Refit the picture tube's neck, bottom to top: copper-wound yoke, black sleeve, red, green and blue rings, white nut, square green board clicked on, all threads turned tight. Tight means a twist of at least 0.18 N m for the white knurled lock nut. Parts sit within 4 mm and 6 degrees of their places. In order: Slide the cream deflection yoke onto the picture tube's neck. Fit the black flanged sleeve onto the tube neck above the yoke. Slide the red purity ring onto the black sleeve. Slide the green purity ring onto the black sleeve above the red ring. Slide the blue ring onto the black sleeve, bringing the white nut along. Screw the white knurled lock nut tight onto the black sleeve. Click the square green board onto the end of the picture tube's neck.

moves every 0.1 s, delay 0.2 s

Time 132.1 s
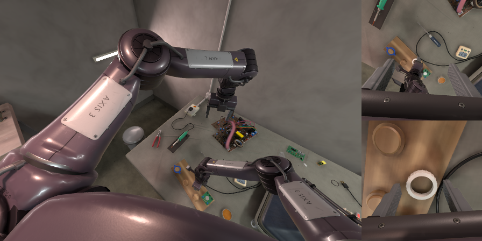C551 R529722303500600500554500584066e573596281 L545612354500600499598500479085e482527316 E515550

hold
R500499500500500500477
hold
hold
hold
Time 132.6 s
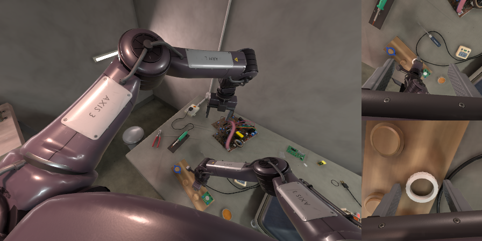C551 R529724303500600500554500584066e572597281 L545612354500600499598500479085e482527316 E515550

hold
hold
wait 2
R500499499500500500495
R500495499
R500490499
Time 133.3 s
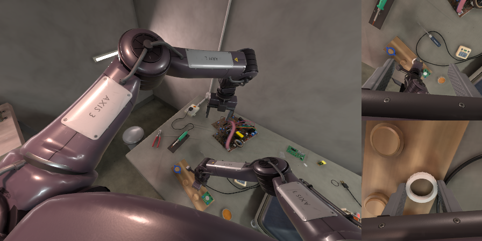C551 R529724303500600500554500584048e572597281 L545612354500600499598500479085e482527316 E515550

R500483499
R499479499
R499481500
R500487499
R499494499
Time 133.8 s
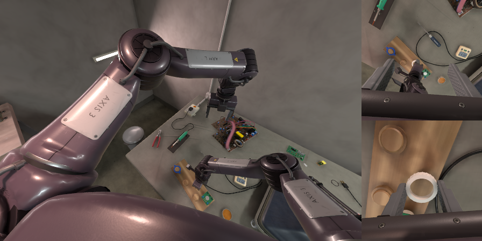C551 R529716303500600500554500584048e577593282 L545612354500600499598500479085e482527316 E515550

hold
hold
R501493499
R503486500500498500500
R505475502500497500500
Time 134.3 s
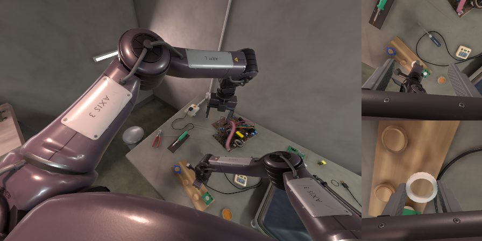C551 R529714303500600500554500584048e578591283 L545612354500600499598500479085e482527316 E515550

R507465502500496500500
R511457504500494499500
R513452504500494499500
R514451504499494500500
R515452505499493500500
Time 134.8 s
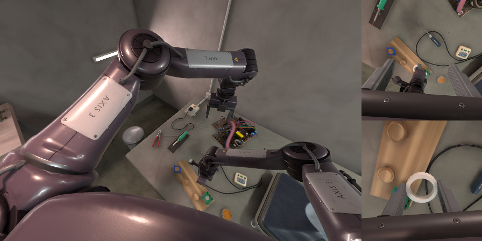C551 R534696305500600501547499588048e587581285 L545612354500600499598500479085e482527316 E515550

R516453506500493499500
R518454507500494499500
R520455508499494500500
R522455508499494500500
R523456508500494500500
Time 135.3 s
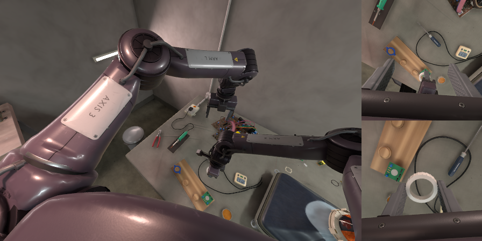C551 R544669308500600500536500593048e600562284 L545612354500600499598500479085e481527316 E515550

R524457509500494500500
R526458510500494500500
R528459511500493499500e513473484
R529461511499493499500e509475486
R530462512499494499500e510477484
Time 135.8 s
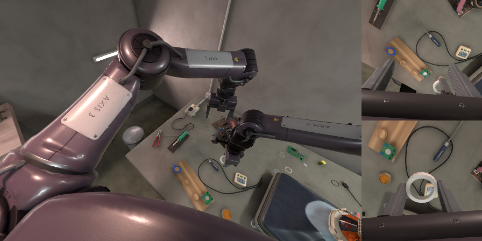C551 R556647313499600501526499597048e611547275 L545612354500600499598500479085e481527316 E515550

R531463513500494500500e507474484
R533464512500494500500e504475485
R534466513500494499500e503482488
R535468513500494499500e501483490 L497499498500500500503
R537470514500494500500e499483492 L493502497500501500500
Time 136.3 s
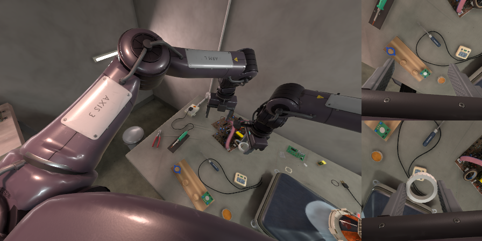C551 R576624321500600500512500599048e616532265 L545612354499600499598500479085e481527316 E515550

R538472515500494500500e496483495 L488506494500502500500
R535476514500494499500e493483500 L479513488500505500500
R531480512500495499500e493487503 L470520484500507499500
R521486508500496499500 L466526482500508499500
R512492504 L465531481500508500500
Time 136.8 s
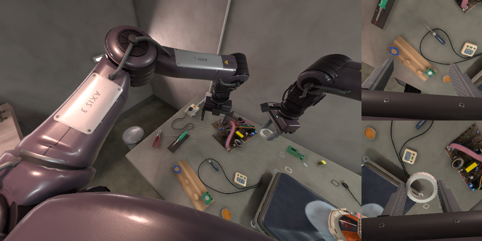C550 R597610330500600500500500600048e615522260 L538617350499600499596501473088e474526320 E515550

R506496501 L466535481500509500500
L469537482500509500500
R499500499 L471538483500509500500
L472540484500509500500
L474542486500510499500
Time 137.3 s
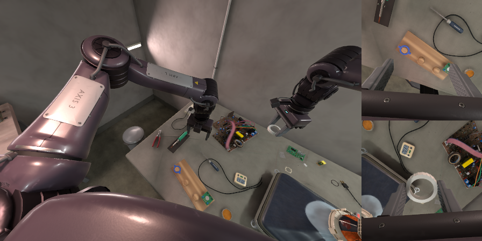C551 R603607331500600500498500600048e615521260 L523634342500600500591500459088e457532326 E515550

L475543487500510499500e493518503
L476544487500509500500e495520503
L478544488500509500500e493529503
Re498501504 L481545489501509500500e488540502
L482546490501509500500e484547499
